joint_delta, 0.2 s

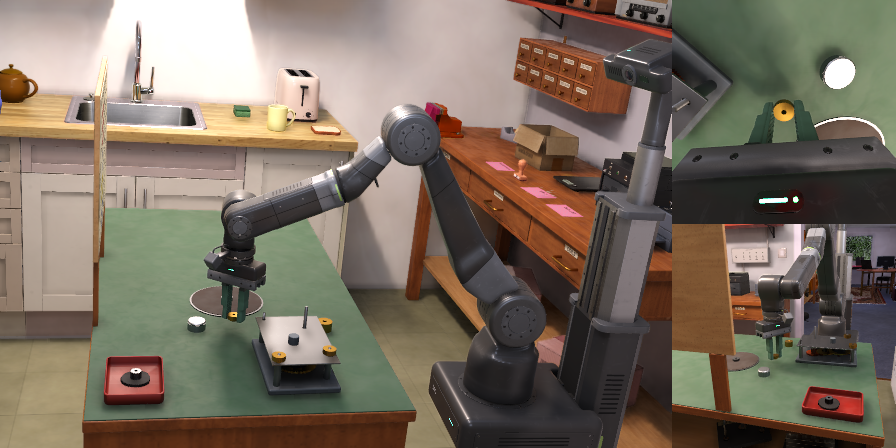R joints 4 43 72 0 65 -61, 618 -102 40, 0 0 -100, 84 -54 0, 23. Torso joints 410. Base. Camera 733 1509 798, -18 -93 -32, -98 15 10

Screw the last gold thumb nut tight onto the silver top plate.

R490475504500522353486 B500500500
